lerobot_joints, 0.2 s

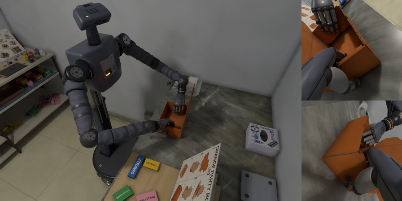R joints 50 38 -77 92 82 -29 -71, 537 -42 940, 50 18 -85, -17 98 11, 30, tips 16 31 123, 21 78 125, 4 75 125, -12 72 122, -28 74 109. L joints 32 36 -40 83 79 -70 -65, 514 179 917, 4 -1 -100, -10 100 -2, 25, tips 15 -26 125, 21 -67 125, 4 -67 125, -12 -67 122, -28 -69 109. Torso joints 845. Base. Camera 794 -743 1875, -35 66 -67, 89 45 -3
{"right_j1.pos": 49.7, "right_j2.pos": 38.0, "right_j3.pos": -77.3, "right_j4.pos": 92.2, "right_j5.pos": 81.7, "right_j6.pos": -29.0, "right_j7.pos": -70.7, "right_grip.pos": 31, "right_thumb_x.pos": 15.6, "right_thumb_y.pos": 31.4, "right_thumb_z.pos": 122.9, "right_index_x.pos": 21.4, "right_index_y.pos": 77.8, "right_index_z.pos": 125.2, "right_middle_x.pos": 4.3, "right_middle_y.pos": 75.0, "right_middle_z.pos": 124.9, "right_ring_x.pos": -12.3, "right_ring_y.pos": 72.1, "right_ring_z.pos": 121.8, "right_little_x.pos": -28.0, "right_little_y.pos": 74.4, "right_little_z.pos": 109.3, "left_j1.pos": 32.1, "left_j2.pos": 36.4, "left_j3.pos": -39.7, "left_j4.pos": 83.3, "left_j5.pos": 79.3, "left_j6.pos": -70.0, "left_j7.pos": -64.8, "left_grip.pos": 26, "left_thumb_x.pos": 15.2, "left_thumb_y.pos": -26.4, "left_thumb_z.pos": 124.8, "left_index_x.pos": 21.0, "left_index_y.pos": -66.8, "left_index_z.pos": 125.4, "left_middle_x.pos": 3.9, "left_middle_y.pos": -66.7, "left_middle_z.pos": 125.2, "left_ring_x.pos": -12.3, "left_ring_y.pos": -67.0, "left_ring_z.pos": 121.7, "left_little_x.pos": -27.7, "left_little_y.pos": -69.4, "left_little_z.pos": 109.0, "t1.pos": 845.3, "forward.pos": 0.0, "left.pos": 0.0, "turn_left.pos": 0.0}

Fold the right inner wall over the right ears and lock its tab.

{"right_j1.pos": 49.8, "right_j2.pos": 37.9, "right_j3.pos": -77.3, "right_j4.pos": 92.0, "right_j5.pos": 81.8, "right_j6.pos": -29.1, "right_j7.pos": -70.8, "right_grip.pos": 14, "right_thumb_x.pos": 15.6, "right_thumb_y.pos": 37.4, "right_thumb_z.pos": 120.9, "right_index_x.pos": 20.4, "right_index_y.pos": 68.8, "right_index_z.pos": 124.2, "right_middle_x.pos": 4.3, "right_middle_y.pos": 72.7, "right_middle_z.pos": 124.6, "right_ring_x.pos": -12.3, "right_ring_y.pos": 70.1, "right_ring_z.pos": 121.8, "right_little_x.pos": -27.0, "right_little_y.pos": 72.4, "right_little_z.pos": 109.3, "left_j1.pos": 32.1, "left_j2.pos": 36.3, "left_j3.pos": -39.7, "left_j4.pos": 83.1, "left_j5.pos": 79.2, "left_j6.pos": -70.0, "left_j7.pos": -64.9, "left_grip.pos": 31, "left_thumb_x.pos": 14.9, "left_thumb_y.pos": -26.8, "left_thumb_z.pos": 124.5, "left_index_x.pos": 22.0, "left_index_y.pos": -73.9, "left_index_z.pos": 128.0, "left_middle_x.pos": 4.1, "left_middle_y.pos": -65.9, "left_middle_z.pos": 125.2, "left_ring_x.pos": -12.4, "left_ring_y.pos": -67.0, "left_ring_z.pos": 121.8, "left_little_x.pos": -27.5, "left_little_y.pos": -70.2, "left_little_z.pos": 109.0, "t1.pos": 844.7, "forward.pos": 0.0, "left.pos": 0.0, "turn_left.pos": 0.0}
